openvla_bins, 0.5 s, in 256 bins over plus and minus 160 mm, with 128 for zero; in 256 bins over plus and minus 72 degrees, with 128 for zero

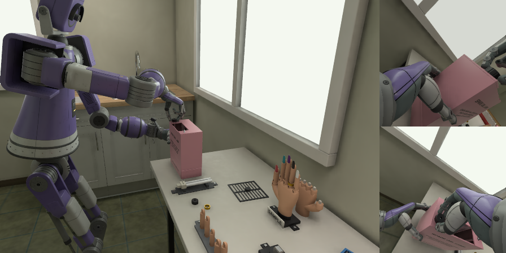R -71 -40 1234, 0 94 33, 98 -7 21, 22, tips 15 24 124, 24 62 126, 6 60 126, -10 40 66. L -48 72 1290, 32 39 -86, -95 11 -30, 96, tips 15 13 122, 21 -106 124, 4 -100 126, -13 -101 123. Base. Camera 607, 0 -94 -33

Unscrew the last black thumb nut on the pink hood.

128 128 128 128 41 97 7 129 140 126 127 125 126 128 125 126 128 128 124 128 128 128 128 128 128 226 128 128 128 128 128 128 128 128 128 128 128 128 128 128 128
